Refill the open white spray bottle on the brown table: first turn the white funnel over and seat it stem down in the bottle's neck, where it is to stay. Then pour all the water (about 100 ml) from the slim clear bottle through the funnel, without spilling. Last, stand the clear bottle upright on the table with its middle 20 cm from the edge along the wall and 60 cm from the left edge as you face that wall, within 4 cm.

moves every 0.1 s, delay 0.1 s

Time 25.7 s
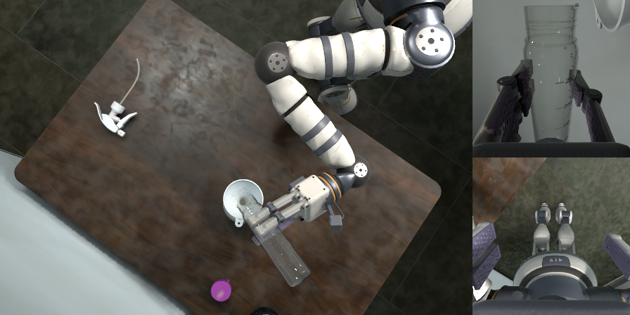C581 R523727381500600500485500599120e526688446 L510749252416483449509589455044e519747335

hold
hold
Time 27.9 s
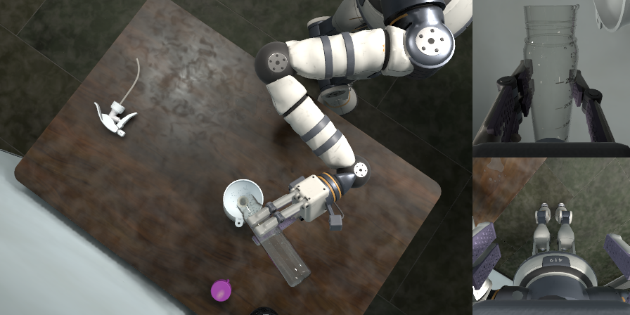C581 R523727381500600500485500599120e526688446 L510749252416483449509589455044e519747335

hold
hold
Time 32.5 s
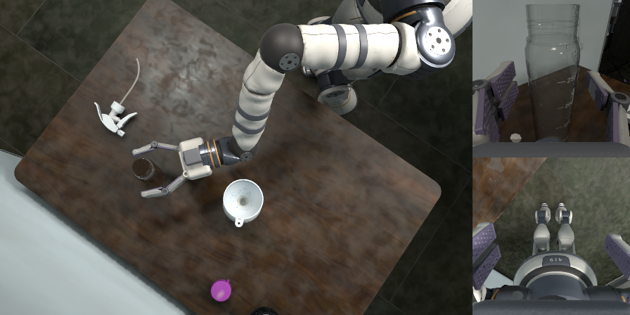C581 R523727381500600500485500599120e526689446 L447782284403504475475500597084e521726336

hold
L504500501
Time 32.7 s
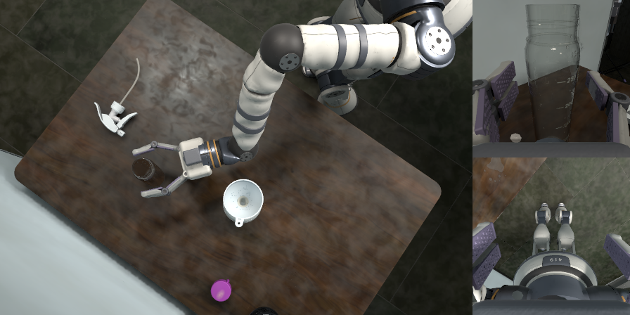C581 R523727381500600500485500599120e526689446 L447782284403504475475500597084e521726336

L511500503
L522499506
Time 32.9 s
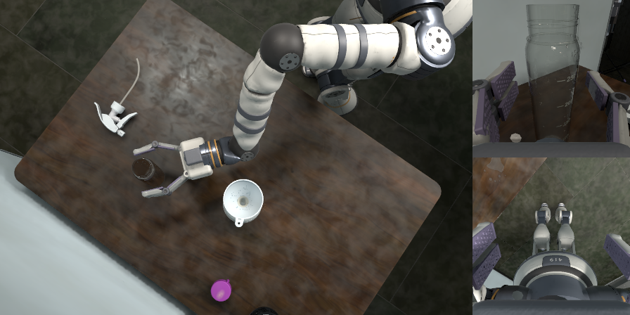C581 R523727381500600500485500599120e526689446 L448782285403504475475500597084e521726336

L532497509
L541495513
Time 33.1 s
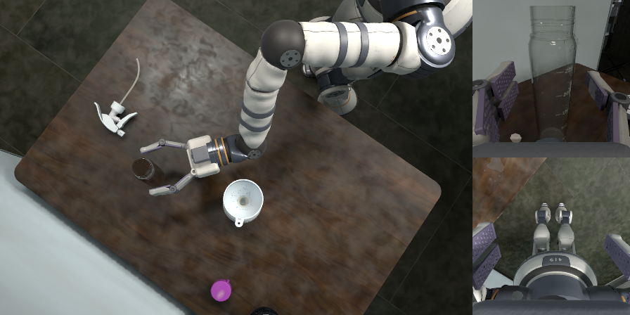C581 R523727381500600500485500599120e526689446 L455782286403505475475500597084e521723337

L543493514
L536492513e506484498
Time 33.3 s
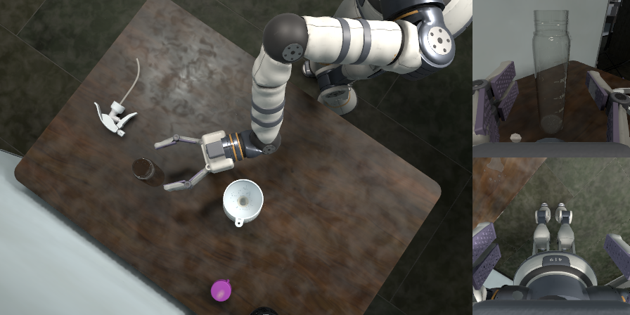C581 R523727381500600500485500599120e526689446 L464780289403505475475500597084e522720339

L524493510
L512495505
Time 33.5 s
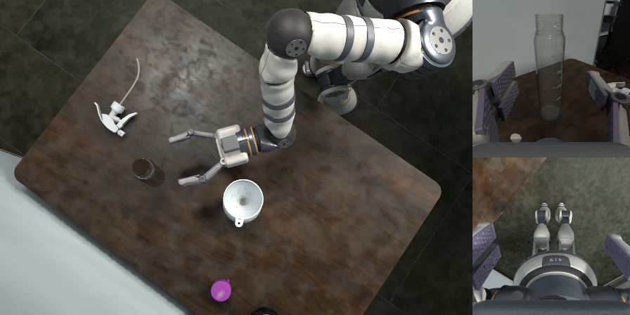C581 R523727381500600500485500599120e526689446 L468779291403505475475500597084e523718339

hold
hold
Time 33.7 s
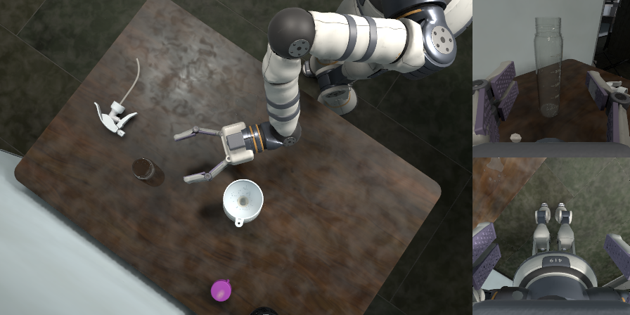C581 R523728381500600500484500599120e526688446 L470778292403505475475500597084e524717339

hold
hold
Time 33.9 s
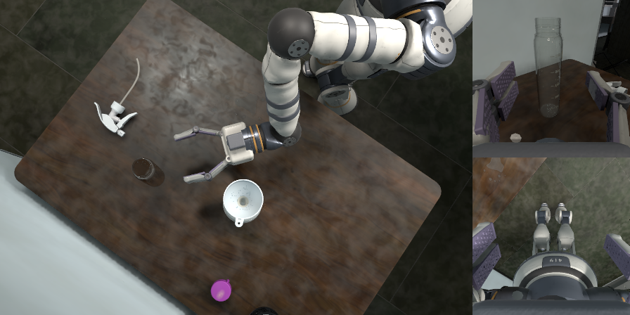C581 R523727381500600500485500599120e526688446 L470778292403504475475500597084e524717339

hold
hold
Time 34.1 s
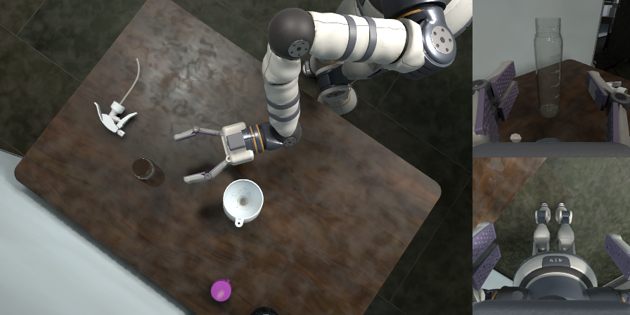C581 R523727381500600500485500599120e526688446 L470778292403504475475500597084e524717339

hold
hold
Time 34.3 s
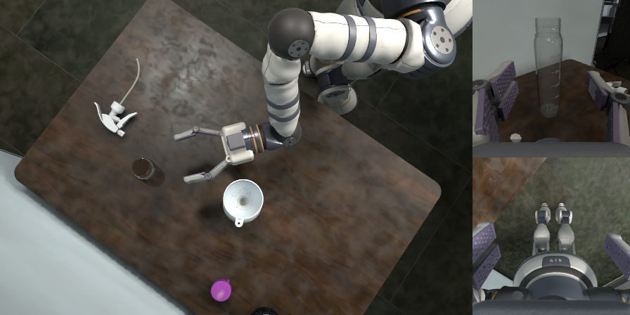C581 R523727381500600500485500599120e526688446 L470778292403504475475500597084e524717339

hold
hold
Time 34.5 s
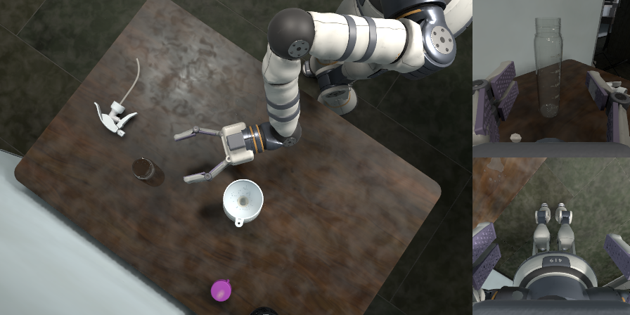C581 R523727381500600500485500599120e526688446 L470778292403504475475500597084e524717339

hold
hold
